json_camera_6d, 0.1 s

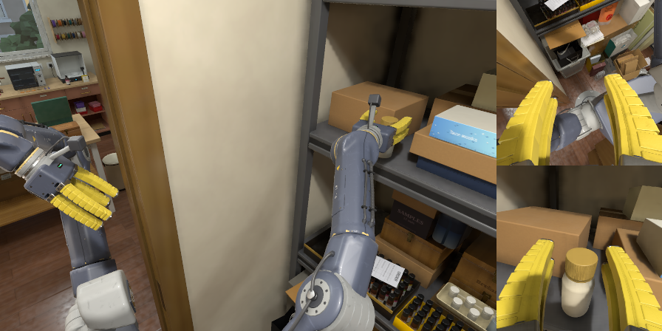R 391 -125 871, 63 -40 66, 77 32 -55, 71. L -305 94 682, 68 59 45, 22 42 -88, 69. Camera 2038, -1 -86 -51
{"right": {"position": [0.391, -0.125, 0.871], "rotation": [-0.005, -0.861, -0.508, 0.773, 0.319, -0.548], "gripper": 0.071}, "left": {"position": [-0.305, 0.094, 0.682], "rotation": [0.703, -0.695, -0.150, 0.223, 0.416, -0.882], "gripper": 0.069}}

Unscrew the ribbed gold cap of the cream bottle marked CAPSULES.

{"right": {"position": [0.393, -0.093, 0.891], "rotation": [-0.006, -0.861, -0.508, 0.784, 0.312, -0.537], "gripper": 0.070}, "left": {"position": [-0.304, 0.094, 0.682], "rotation": [0.704, -0.694, -0.150, 0.224, 0.417, -0.881], "gripper": 0.069}}
